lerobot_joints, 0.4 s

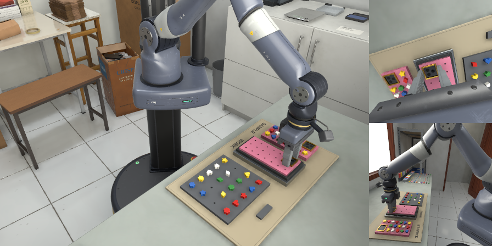R joints -39 58 66 0 55 -1, 490 353 869, 1 0 -100, 64 -77 0, 34. Torso joints 533. Base. Camera 1116 5 1470, -80 6 -59, 8 100 -1
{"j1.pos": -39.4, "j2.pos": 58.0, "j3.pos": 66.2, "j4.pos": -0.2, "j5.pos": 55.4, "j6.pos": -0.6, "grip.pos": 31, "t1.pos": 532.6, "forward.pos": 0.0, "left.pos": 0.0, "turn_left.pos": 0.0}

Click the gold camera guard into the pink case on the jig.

{"j1.pos": -39.3, "j2.pos": 56.5, "j3.pos": 66.5, "j4.pos": -0.2, "j5.pos": 56.6, "j6.pos": -0.7, "grip.pos": 45, "t1.pos": 532.7, "forward.pos": 0.0, "left.pos": 0.0, "turn_left.pos": 0.0}
